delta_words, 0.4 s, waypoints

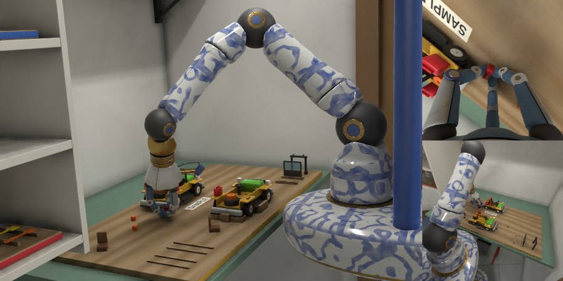R -142 438 1307, -5 95 31, -36 27 -89, 6, tips 0 -21 146, 5 3 146, -6 3 146. Base. Camera 471, -1 20 98, 100 6 0

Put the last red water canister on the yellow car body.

R right 17 up 40 near 2 tipnear 2 cw 8 tipleft 1 open 3t500515493i481488485m519489486 B500500500
